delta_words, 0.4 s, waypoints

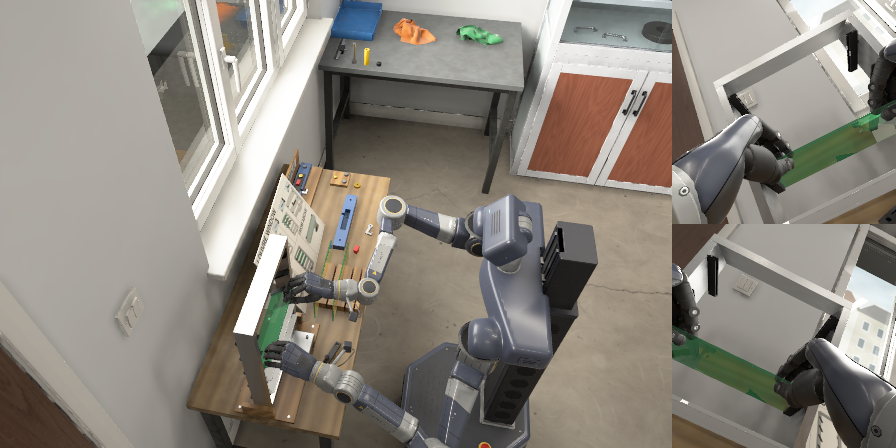R -152 1348 908, -86 49 -10, -50 -86 10, 0, tips 15 39 124, 21 53 125, 4 53 125, -12 53 121, -27 54 109. L -186 1346 740, -76 50 41, 50 86 -12, 0, tips 15 -39 124, 22 -53 125, 4 -53 125, -13 -52 122, -28 -52 109. Base. Camera 1617, -1 74 67, 100 1 0

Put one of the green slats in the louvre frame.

R left 1 tipaway 0 open 2t500497500i500504500m500503500r500504500l500503500 L near 1 tipaway 0 open 4t500503500i500496500m500496500r500496500l500496500 B500500500
